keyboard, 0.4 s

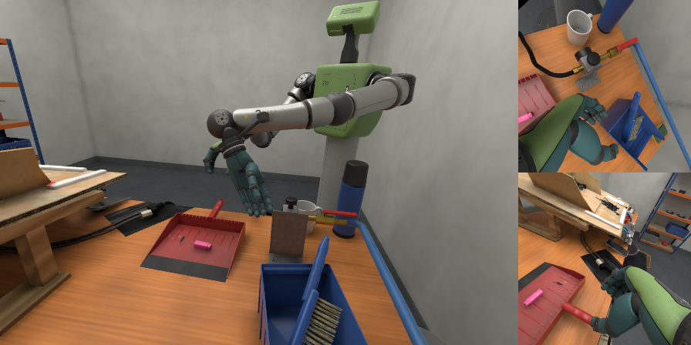R -130 294 801, -3 93 -37, -100 0 9, 51, tips 15 14 124, 21 79 126, 4 79 125, -13 80 122, -28 81 109. L 20 248 484, 28 41 -87, -39 -78 -49, 50, tips 15 -14 124, 21 -79 126, 4 -79 125, -12 -80 122, -28 -82 110. Camera 477, 2 34 94, 100 -5 0

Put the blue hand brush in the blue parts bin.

esc
